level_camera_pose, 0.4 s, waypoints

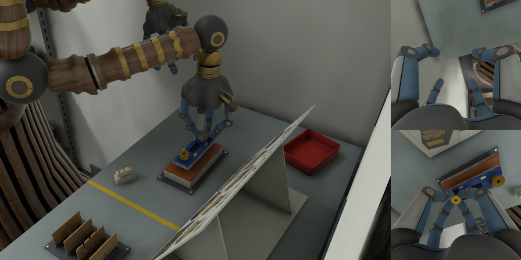R 41 600 797, 0 100 0, -97 0 25, 22, tips 0 -21 178, 21 0 177, -1 21 177, -20 -1 178. L -48 512 1052, 29 95 -8, -8 -6 -100, 108, tips 0 64 179, 64 0 179, 0 -64 179, -64 0 179. Base. Camera 1485, 1 60 80, 100 -2 0
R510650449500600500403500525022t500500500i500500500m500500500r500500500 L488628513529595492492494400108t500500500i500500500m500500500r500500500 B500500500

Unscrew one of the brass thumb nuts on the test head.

R510650449500600500401500485007t500506496i492498496m501493496r509500495
